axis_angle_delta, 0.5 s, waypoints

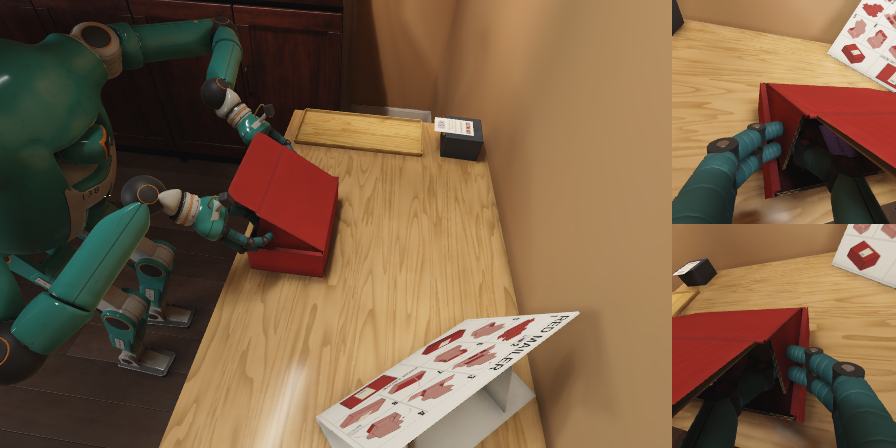R 581 -115 895, 77 28 -58, 22 -96 -17, 1, tips 0 -7 146, 12 10 147, -12 11 146. L 577 119 894, 77 -27 -58, -20 -96 18, 0, tips 0 7 145, 12 -8 146, -12 -9 145. Base. Camera 793 -617 1499, -8 67 -73, 99 15 3

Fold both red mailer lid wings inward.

right position: 0.1 0.1 -0.2; rotation: -0.15 0.84 0.52 0.9; gripper: 4.4; thumb: 0.0 -2.4 0.0; index: 0.0 2.6 -0.1; middle: 0.0 2.7 0.0
left position: 0.1 -0.2 -0.3; rotation: 0.31 0.79 -0.53 0.8; thumb: 0.0 -1.8 -1.0; index: 0.0 2.3 -1.0; middle: 0.0 0.6 -0.2
base: 0.0 0.0 0.0
